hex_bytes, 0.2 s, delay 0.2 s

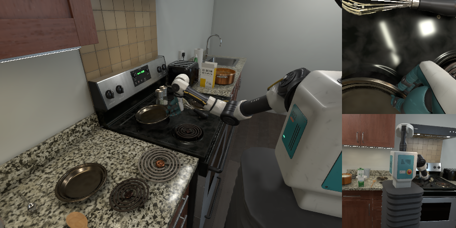R -19 518 939, -73 68 -1, 67 73 14, 0, tips 15 39 124, 21 52 126, 5 51 124, -12 47 121, -27 48 109. Base. Camera 1494, 0 49 87, 100 1 0

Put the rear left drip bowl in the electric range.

7E888D884800800800FF6800800800800800800800800800800800800800800800800800800
